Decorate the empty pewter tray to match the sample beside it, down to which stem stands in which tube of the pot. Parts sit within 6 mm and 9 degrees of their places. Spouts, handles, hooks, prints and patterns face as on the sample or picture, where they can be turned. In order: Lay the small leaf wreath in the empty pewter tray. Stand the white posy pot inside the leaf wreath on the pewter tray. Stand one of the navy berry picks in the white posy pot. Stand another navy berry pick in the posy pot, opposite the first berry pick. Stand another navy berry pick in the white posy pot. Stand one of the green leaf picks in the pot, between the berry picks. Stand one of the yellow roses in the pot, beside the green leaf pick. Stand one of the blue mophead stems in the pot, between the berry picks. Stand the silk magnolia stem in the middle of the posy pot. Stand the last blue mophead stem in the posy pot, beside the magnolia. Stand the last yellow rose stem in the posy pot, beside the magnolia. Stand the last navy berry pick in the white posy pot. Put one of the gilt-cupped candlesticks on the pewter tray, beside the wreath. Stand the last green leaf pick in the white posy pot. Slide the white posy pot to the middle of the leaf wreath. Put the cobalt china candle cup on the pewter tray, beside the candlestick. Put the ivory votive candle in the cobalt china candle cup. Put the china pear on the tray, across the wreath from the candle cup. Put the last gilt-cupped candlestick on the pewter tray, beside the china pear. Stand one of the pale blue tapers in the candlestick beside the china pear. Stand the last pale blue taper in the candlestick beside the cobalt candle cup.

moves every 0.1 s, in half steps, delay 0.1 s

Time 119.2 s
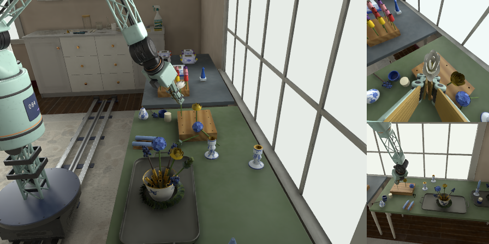C528 R493632556539582542574499433001e406459534

R495446436
R495446418
R495448402
R494454398498500500500
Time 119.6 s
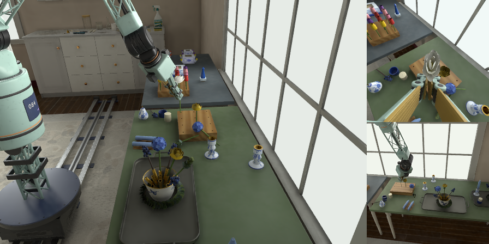C528 R492621540538582543575500433001e398453525

R494456396
R494458394496500498500
R498462394
R496462392496502498500
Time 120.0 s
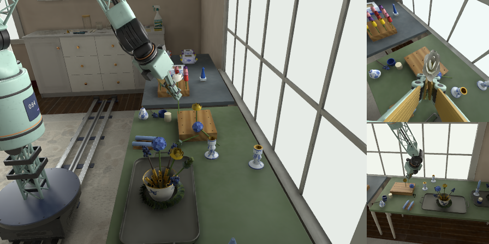C528 R491612518539582542575498434001e391450513

R496460392
R496460394
R498464392
R498466392498500500500
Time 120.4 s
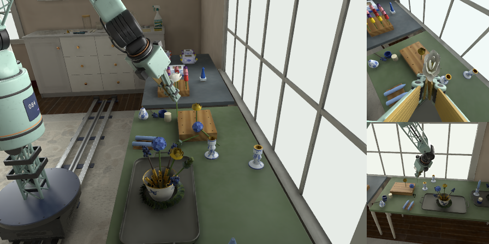C528 R490603495539583540574497433001e385450503

R496464392
R494464392
R494466392
R492472390
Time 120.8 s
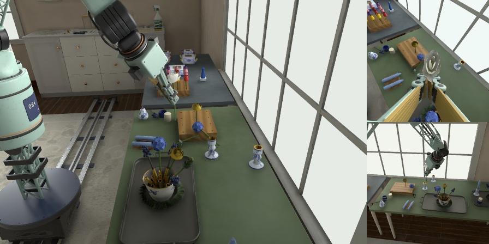C528 R489595469539583540575497434001e381452492

R490476390
R488482391
R482494397502500500500
R477510406
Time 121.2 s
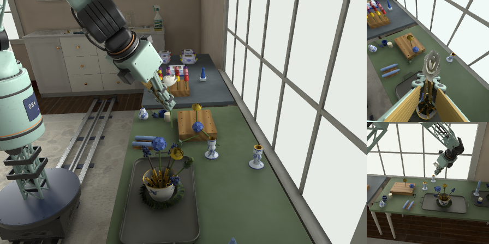C528 R486592450538583541575498434001e378459480

R473526425
R470542445
R467568459500502500500
R468586465502500502500
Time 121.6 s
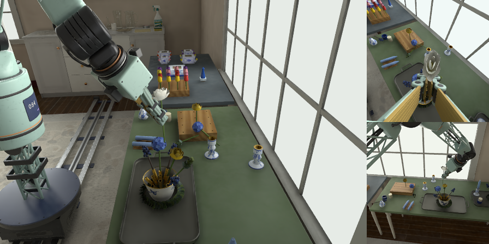C528 R480600436539582542575499434001e377467470

R477596474
R486590483
R493574495
R496554498
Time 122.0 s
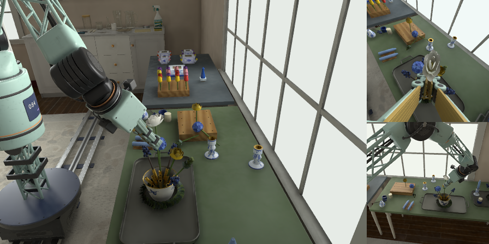C528 R476619432538581544575500434001e379478463

R498530500
R500514500
hold
R500502500500500500500
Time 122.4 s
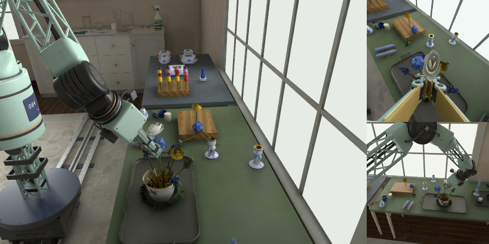C528 R476623432538582543575500434001e380480462

hold
hold
hold
R502502500500500498500
R504506500
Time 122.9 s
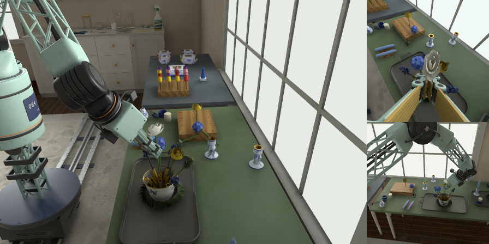C528 R476623432538582543575500434001e380480462

R502508500500500498500
R500510500
R500508500
R500510498
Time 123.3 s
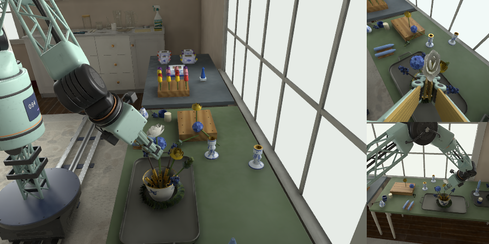C528 R477625432539582543575499434001e380481462

R500508498
R500510500
R500510500
R500512500
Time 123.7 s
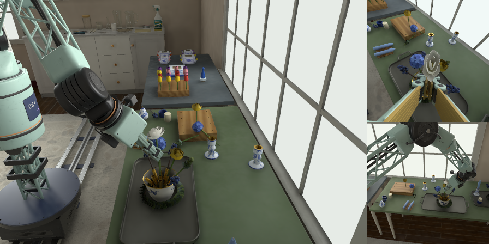C528 R477627432539582543575499434001e381482461

R500512500
R500512500
R500512500
R500510500
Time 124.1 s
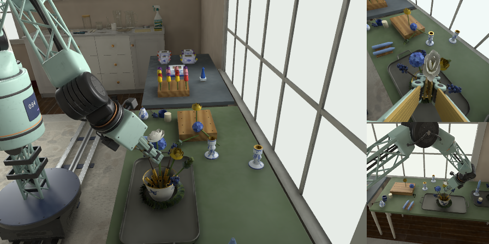C528 R477629432539582543575499434001e381484460

R500510500
R500512500
R500514500
R500512502
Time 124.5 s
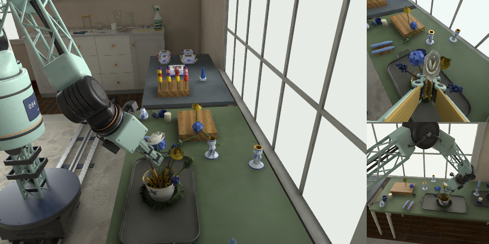C528 R477632432539582543575499434001e382486460

R500510502
R500510500
R500508500500500500511
R500504500
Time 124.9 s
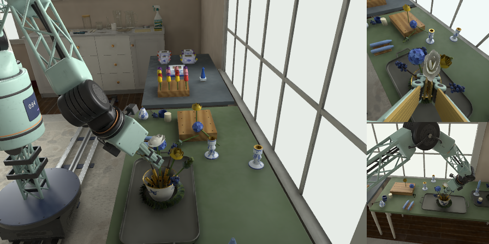C528 R477634432539582543575499434001e382487460

hold
hold
hold
hold
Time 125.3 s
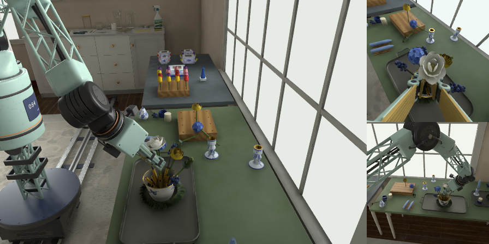C528 R477634432539582543575499434017e382487460

hold
R495490494
R491480489
R484464482
R477454476
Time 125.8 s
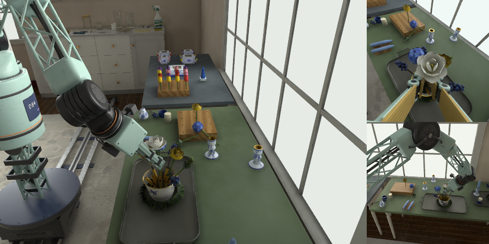C528 R475631431539582543575498434017e380484459

R468436465
R463422458
R461418458
R464424464
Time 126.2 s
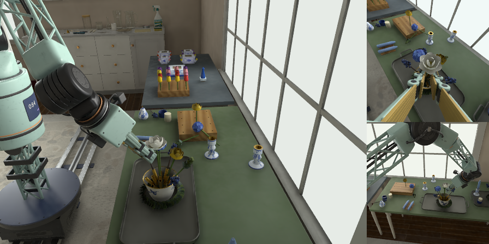C528 R469617423540582542575498434017e372476458

R473436477500500502500
R485446494500502502500
R498452518502504504500
R509454541505508506500
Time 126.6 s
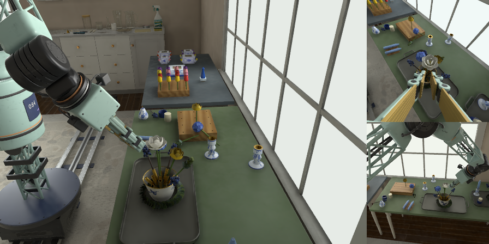C528 R464604420540582542574498433017e367468461

R519456564507518511500
R527460577510526515500
R534474585510530517500
R537494582510532517500
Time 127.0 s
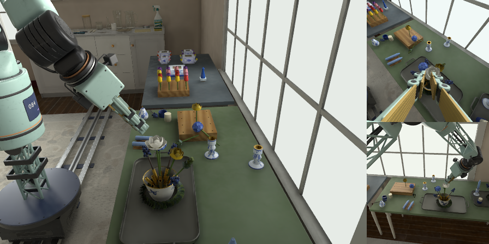C528 R468595433539583540563507423017e369457472

R541512580512532517500
R543524576512532517496
R544536571512532515500
R544542569512534515500
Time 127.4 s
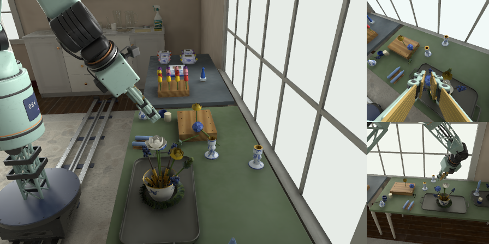C528 R477599450538585537541521411013e375455482

R544546566512534515500
R544550566510534515500
R543552562510534513500
R543552560510534513500
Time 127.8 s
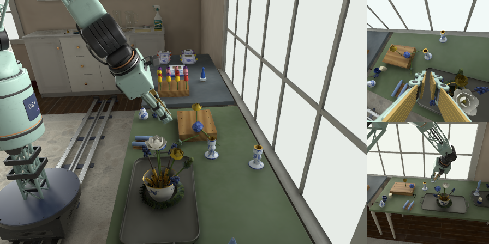C528 R486609464537586534515531406013e384458489

R543554560510536513500
R545554561510536513500
R543550564510536513500
R543548564509534511500
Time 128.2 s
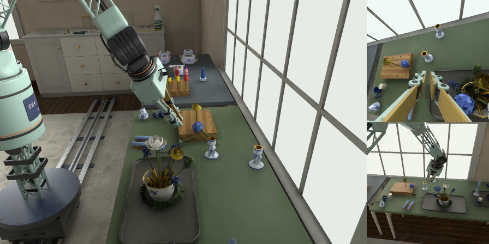C528 R495620477537588531487538409013e394464496

R543548564509534511500
R543548564509536511500
R544546566509536511500
R542544570509536511500
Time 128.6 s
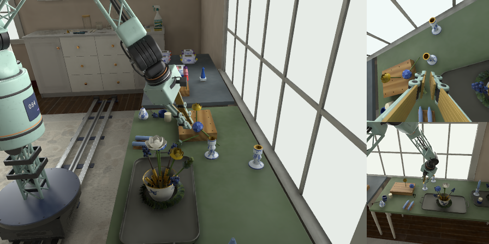C528 R504630490536589528461542418013e403470504

R544544571509536509500
R545542573509534509500
R544544571507528507500
R542544566505520506500
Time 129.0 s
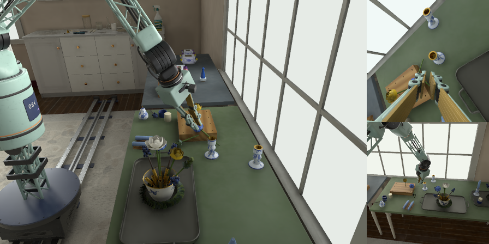C528 R513639505535590525438543434013e412476514

R534538551502512502500
R524532534
R514520517
R507512505
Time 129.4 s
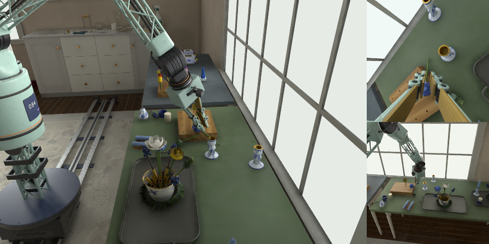C528 R520647515535591524433542439013e417482519

hold
R500500500
hold
hold
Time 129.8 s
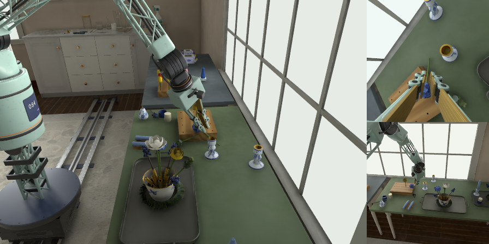C528 R520648515536590524433543439013e417482519

R506510499
R512520501502502500500
R515530504
R513530509
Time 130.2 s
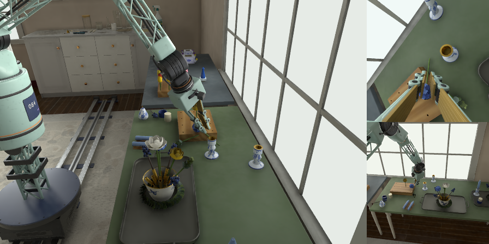C528 R522651515536590525432543440013e419486519

R511528509
R511524507
R506516503
R504512504
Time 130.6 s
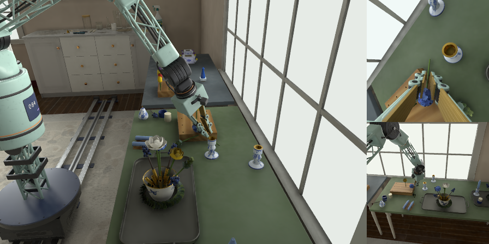C528 R524656517536590525433543440013e421490520

hold
R500502500
hold
R500500500500498500487
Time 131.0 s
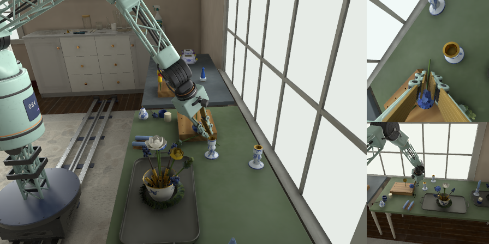C528 R524657517536590524433543440013e421491520

hold
R500500500500500500500
hold
hold
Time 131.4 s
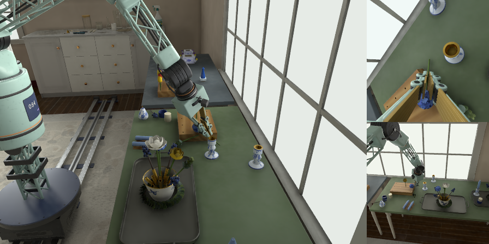C528 R524657517536590525433543440004e421491520

hold
hold
hold
R500488500
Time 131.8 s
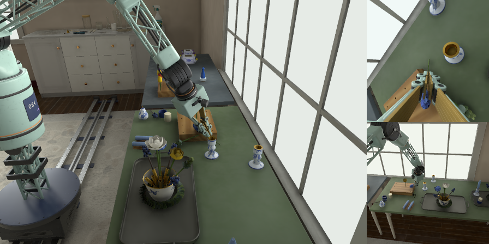C528 R524657517536590525433543440001e421491520

R500474500
R498454496
R499440490502502502500
R497424476508508503500
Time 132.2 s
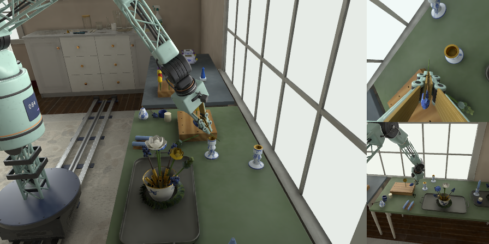C528 R524649516536590525432544441001e419485520

R497416460515514504500
R496420444523520505500
R494432432527522507500
R495446422529524507500
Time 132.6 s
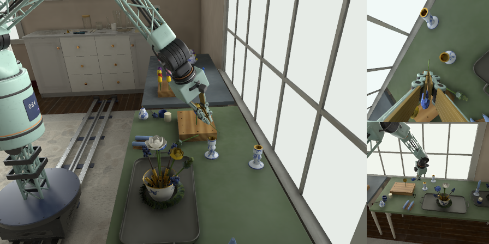C528 R523633506537588531424547456001e412478512

R495454418531524507500
R494462414531526507500
R494470412529526507500
R492474410529526509500
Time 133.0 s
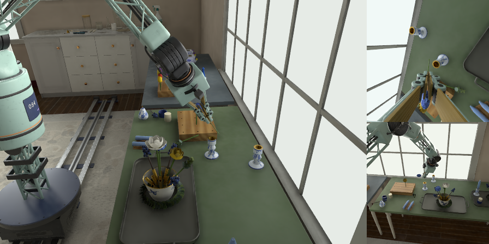C528 R522624488538583541415549481001e407482497

R492476410529524509500
R492476408531524509500
R490480409531524507500
R488482409531524507500
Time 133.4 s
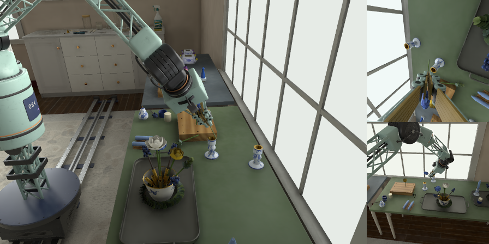C528 R520619470540576551410543506001e403491482

R486482409529522509500
R486482409529522509500
R482486409531522511500
R480490410533522508500
